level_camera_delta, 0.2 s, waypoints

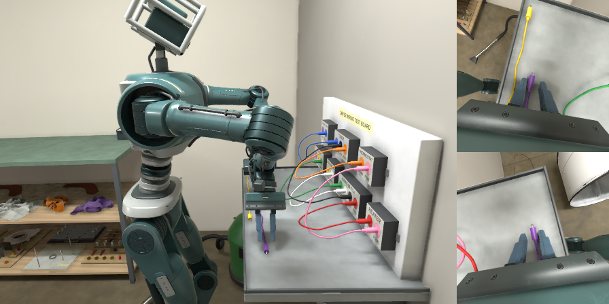R 86 469 731, -3 86 -51, -100 -1 4, 24. L 101 471 1136, 3 85 53, 100 -1 -4, 25. Base. Camera 507, -1 29 96, 100 4 0

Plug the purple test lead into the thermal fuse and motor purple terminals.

R499518497500498501500 L498517502500501500500 B500500500
